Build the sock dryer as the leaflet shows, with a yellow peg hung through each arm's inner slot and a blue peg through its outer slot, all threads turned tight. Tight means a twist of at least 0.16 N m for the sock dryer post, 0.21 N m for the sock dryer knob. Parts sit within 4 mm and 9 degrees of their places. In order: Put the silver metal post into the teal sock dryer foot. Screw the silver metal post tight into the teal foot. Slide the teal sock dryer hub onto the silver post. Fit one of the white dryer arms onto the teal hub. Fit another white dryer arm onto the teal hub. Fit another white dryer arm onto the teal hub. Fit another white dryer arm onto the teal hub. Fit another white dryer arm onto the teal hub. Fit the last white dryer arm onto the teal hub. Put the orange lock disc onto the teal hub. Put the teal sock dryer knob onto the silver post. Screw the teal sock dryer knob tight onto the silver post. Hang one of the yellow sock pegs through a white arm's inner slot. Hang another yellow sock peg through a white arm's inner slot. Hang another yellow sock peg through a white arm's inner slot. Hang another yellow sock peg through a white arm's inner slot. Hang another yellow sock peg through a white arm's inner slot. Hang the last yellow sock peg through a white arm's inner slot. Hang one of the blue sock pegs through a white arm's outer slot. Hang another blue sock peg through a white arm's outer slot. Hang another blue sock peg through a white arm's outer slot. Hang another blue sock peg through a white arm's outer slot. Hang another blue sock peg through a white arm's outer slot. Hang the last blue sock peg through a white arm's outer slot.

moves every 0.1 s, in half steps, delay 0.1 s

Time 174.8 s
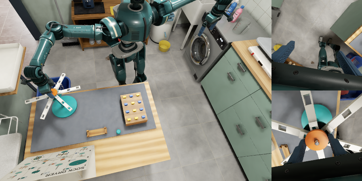C560 R387711364500600500462500593062e394653439 L631656458500600500419500441110e630628529

R500500500
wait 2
R500478500
R503456501500500500484e500498500
R514450497500494500500e501500497
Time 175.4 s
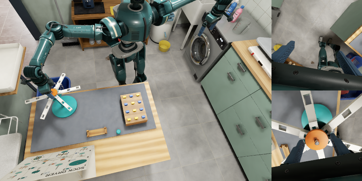C560 R387709364500600500462500593067e394653439 L631656458500600500419500441110e630628529

R529454486500484500500
R552470475497468499500
R575486466496456495500
R592498461495450493500
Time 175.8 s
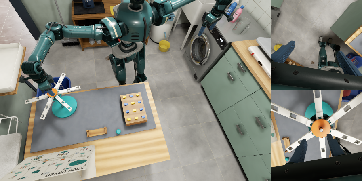C560 R394699361501600499450501587051e395653437 L631656458500600500419500441110e630628529

R599510456493444492500
R602522454491442493500e511522457
R602530454491442495500
R603538452490442497500
